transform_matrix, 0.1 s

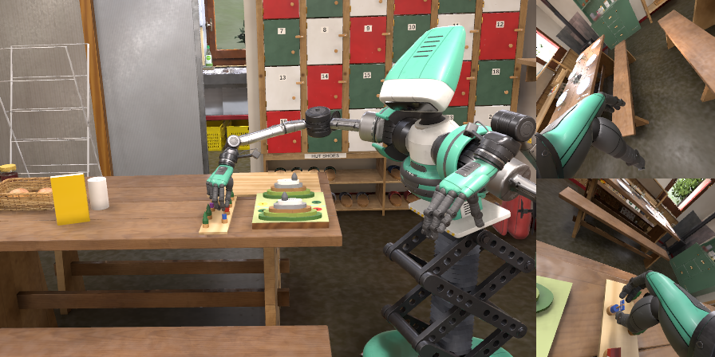R 670 -336 72, 3 4 -100, 64 76 5, 24, tips 15 28 124, 23 66 125, 6 67 125, -10 40 66, -21 39 59. L 374 544 285, -1 0 -100, -100 0 1, 96, tips 15 12 123, 21 -106 124, 4 -106 125, -13 -107 122, -28 -104 102. Base. Camera 987 1407 693, -25 -92 -29, -96 27 -3
right matrix: -0.766 0.643 0.026 0.670 0.643 0.765 0.039 -0.336 0.005 0.046 -0.999 0.072; gripper: 0.024; thumb: 0.015 0.028 0.124; index: 0.023 0.066 0.125; middle: 0.006 0.067 0.125; ring: -0.010 0.040 0.066; little: -0.021 0.039 0.059
left matrix: -0.002 -1.000 -0.009 0.374 -1.000 0.002 0.000 0.544 0.000 0.009 -1.000 0.285; gripper: 0.096; thumb: 0.015 0.012 0.123; index: 0.021 -0.106 0.124; middle: 0.004 -0.106 0.125; ring: -0.013 -0.107 0.122; little: -0.028 -0.104 0.102
base: 0.000 0.000 0.000

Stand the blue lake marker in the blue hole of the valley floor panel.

right matrix: -0.765 0.643 0.027 0.670 0.644 0.764 0.039 -0.336 0.004 0.047 -0.999 0.054; thumb: 0.015 0.027 0.124; middle: 0.006 0.066 0.125
